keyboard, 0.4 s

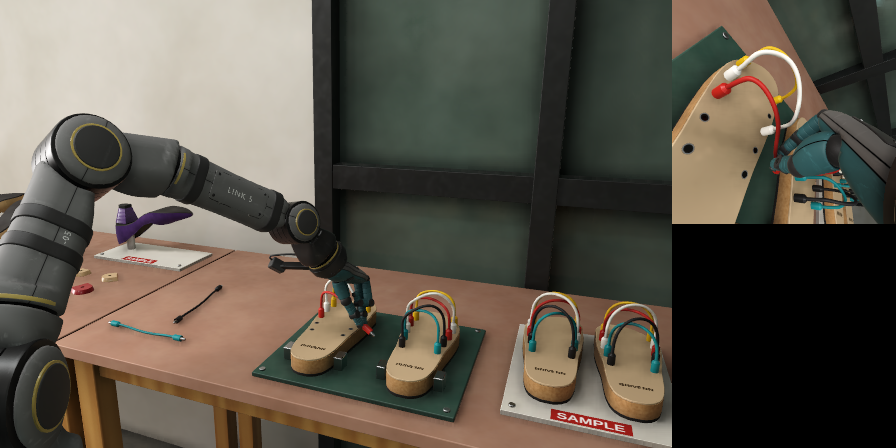R 38 394 854, 21 96 -20, 68 0 73, 0, tips 11 37 105, 13 49 107, 5 37 55. Base. Camera 454, 0 26 97, 100 1 0

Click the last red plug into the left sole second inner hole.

> f1 z15 thumb -1 -15 1 index -3 14 2 middle 0 -1 3
